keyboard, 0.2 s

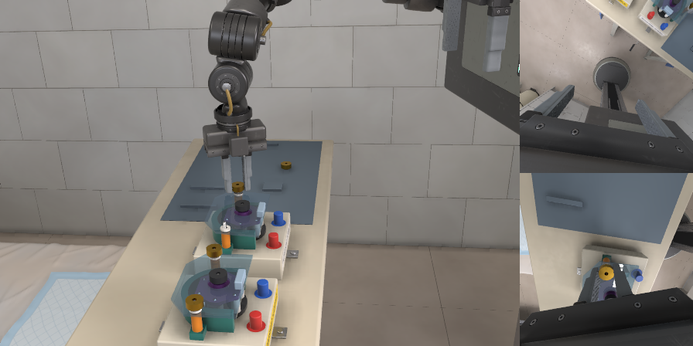R -66 514 1065, 0 100 1, 97 0 24, 25. L 283 220 853, 0 100 0, -18 0 98, 110. Base. Camera 623, -2 42 91, 100 4 0

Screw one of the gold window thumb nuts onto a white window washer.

R> e22 x25
